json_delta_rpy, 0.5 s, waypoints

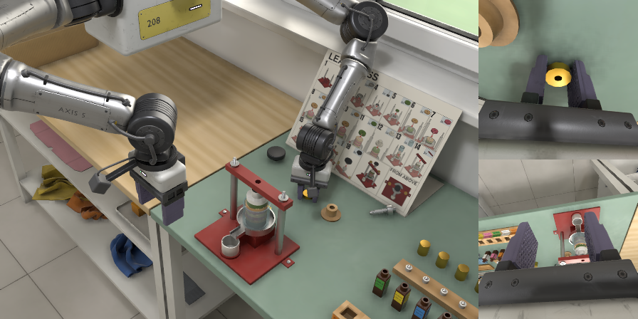R 471 -341 327, 0 0 -100, -100 0 0, 60. L 420 154 16, 0 0 -100, -86 -51 0, 28. Base. Camera 1067 -728 994, -56 54 -63, 68 73 2

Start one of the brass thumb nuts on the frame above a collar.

{"right": {"position": {"x": 0.1, "y": 0.1, "z": 0.1}}, "left": {"position": {"x": -16.7, "y": -49.9, "z": 93.0}, "rotation": {"roll": 0.0, "pitch": -0.1, "yaw": 29.7}, "grip": 0.00}, "base": {"forward": -0.2, "left": 0.0, "turn_left": 0.0}}
